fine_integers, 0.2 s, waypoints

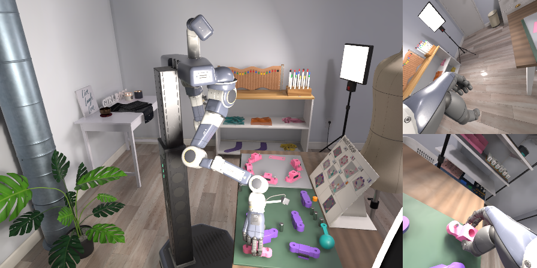R 37 -607 56, -1 0 -100, -60 -80 0, 31, tips 15 22 124, 24 69 125, 6 69 125, -10 40 58, -21 40 53. L 303 470 212, 0 0 -100, -100 -8 0, 49, tips 15 -15 124, 21 -79 125, 4 -79 125, -12 -79 122, -28 -81 109. Base. Camera -400 -1278 849, 31 87 -38, 94 -35 -4
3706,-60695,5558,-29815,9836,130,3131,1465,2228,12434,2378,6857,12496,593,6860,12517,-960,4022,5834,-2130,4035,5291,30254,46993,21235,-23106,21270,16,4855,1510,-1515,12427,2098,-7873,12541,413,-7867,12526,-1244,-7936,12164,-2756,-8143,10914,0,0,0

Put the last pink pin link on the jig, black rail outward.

7671,-55767,11558,-30744,6536,124,1692,1700,4950,11631,2202,5650,12228,558,5552,12103,-966,4106,5673,-2091,4047,5195,30242,47034,21221,-23110,21294,7,4883,1525,-1556,12442,2095,-7898,12551,413,-7726,12487,-1246,-7918,12161,-2749,-8128,10915,13,-17,9
